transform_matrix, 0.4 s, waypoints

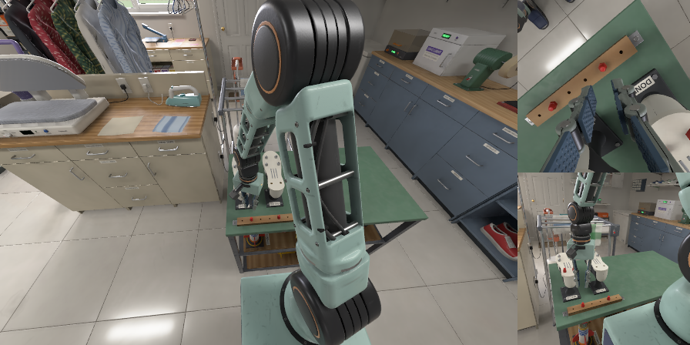R 390 126 152, 0 0 -100, 40 92 0, 24. Base. Camera -1 128 783, 67 -6 -74, -9 -100 0
matrix: -0.916 0.401 0.001 0.390 0.401 0.916 -0.004 0.126 -0.003 -0.004 -1.000 0.152; gripper: 0.024
base: 0.000 0.000 0.000

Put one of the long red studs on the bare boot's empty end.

matrix: -1.000 0.003 0.000 0.387 0.003 1.000 0.003 0.127 0.000 0.003 -1.000 0.090
